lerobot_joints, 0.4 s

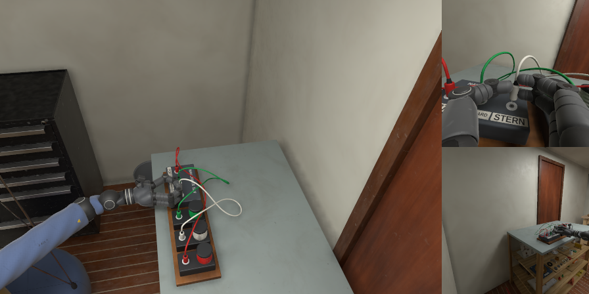R joints -38 25 5 115 52 -11 109, 448 -700 104, 70 -72 -1, -71 -69 9, 6, tips 0 -16 158, 15 12 160, -15 14 160. Torso joints 892. Base. Camera -219 -1191 1056, 66 33 -67, 47 -88 3
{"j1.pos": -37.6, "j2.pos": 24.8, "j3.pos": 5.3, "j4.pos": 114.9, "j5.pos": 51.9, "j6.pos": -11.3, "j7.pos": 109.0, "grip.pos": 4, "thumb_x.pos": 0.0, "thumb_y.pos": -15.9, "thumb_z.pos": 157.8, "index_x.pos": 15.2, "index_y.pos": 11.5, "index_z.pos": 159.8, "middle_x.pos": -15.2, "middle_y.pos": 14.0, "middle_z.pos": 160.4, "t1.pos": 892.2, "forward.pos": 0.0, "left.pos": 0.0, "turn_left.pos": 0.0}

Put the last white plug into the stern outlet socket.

{"j1.pos": -37.3, "j2.pos": 24.6, "j3.pos": 5.1, "j4.pos": 114.0, "j5.pos": 51.8, "j6.pos": -10.7, "j7.pos": 109.2, "grip.pos": 0, "thumb_x.pos": 0.0, "thumb_y.pos": -1.2, "thumb_z.pos": 149.5, "index_x.pos": 15.2, "index_y.pos": 0.0, "index_z.pos": 152.7, "middle_x.pos": -15.2, "middle_y.pos": 0.7, "middle_z.pos": 153.0, "t1.pos": 892.2, "forward.pos": 0.0, "left.pos": 0.1, "turn_left.pos": 0.0}
